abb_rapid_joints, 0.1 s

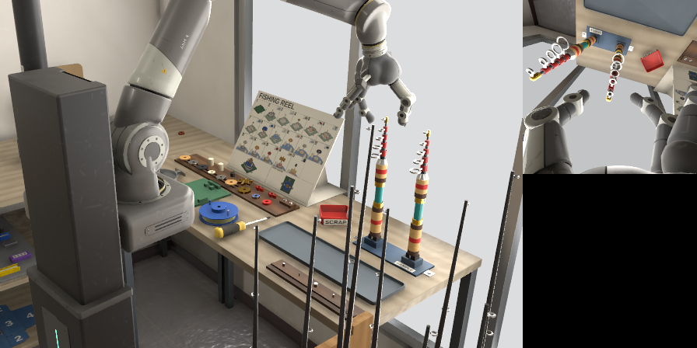R joints -3 27 -31 85 -146 -65 71, 680 -218 380, 26 -11 -96, -8 99 -13, 70, tips 0 -47 175, 30 125 157, 0 46 177, -30 122 159. Torso joints 796. Base. Camera -612 -1038 856, 66 64 -39, 70 -71 1
MoveAbsJ [-3.4,26.8,-31.0,85.3,-145.7,-64.9,71.4], vmax, fine, tool0;
g_MoveTo 69.8;
Set_thumb [0.0,-47.4,174.8];
Set_index [30.3,124.6,156.9];
Set_middle [0.0,45.8,177.0];
Set_ring [-30.3,122.4,159.1];
Set_torso [795.7];
Set_base [0.0,0.0,0.0];

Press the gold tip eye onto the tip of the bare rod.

MoveAbsJ [-3.5,26.1,-31.2,85.7,-145.9,-65.1,71.5], vmax, fine, tool0;
Set_index [30.3,124.9,157.4];
Set_middle [0.0,45.0,176.7];
Set_ring [-30.3,125.3,156.3];
